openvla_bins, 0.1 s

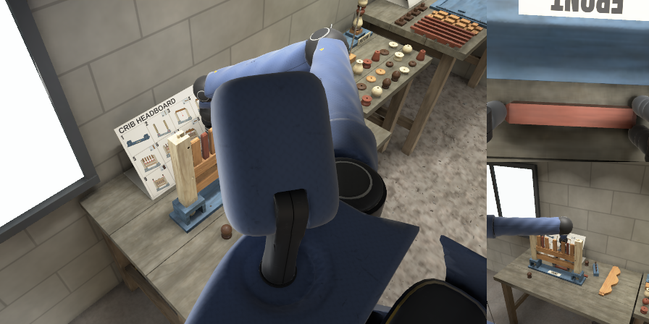R -94 17 1563, 8 74 66, -71 51 -48, 120, tips 0 -71 177, 15 71 179, -15 72 179. Base. Camera 1889, 1 -68 -74

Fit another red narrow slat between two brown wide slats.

123 132 125 128 128 128 176 128 128 128 128 128 128 128 128 128 128 128 128
